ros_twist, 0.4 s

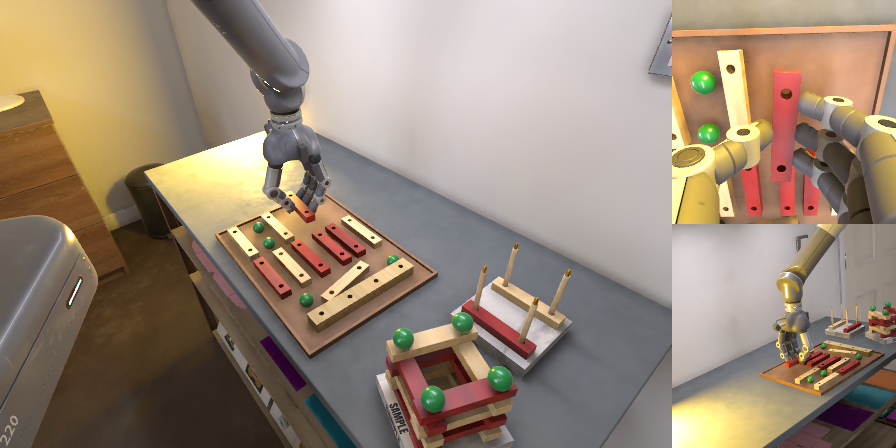R 397 520 72, -1 0 -100, 94 34 -1, 17, tips 0 -21 176, 30 19 178, 0 19 178, -30 19 178. Base. Camera 366 -195 531, 12 79 -60, 98 -20 -6

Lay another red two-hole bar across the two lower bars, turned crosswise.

twist: {linear: {x: 0.122, y: -0.152, z: 0.092}, angular: {x: -0.02, y: 0.07, z: -0.56}}
gripper: {position: 0.003}
thumb: {thumb_x: 0.000, thumb_y: 0.000, thumb_z: 0.000}
index: {index_x: 0.000, index_y: 0.000, index_z: 0.000}
middle: {middle_x: 0.000, middle_y: 0.000, middle_z: 0.000}
ring: {ring_x: 0.000, ring_y: 0.000, ring_z: 0.000}
cmd_vel: {linear: {x: 0.000, y: 0.000}, angular: {z: 0.000}}
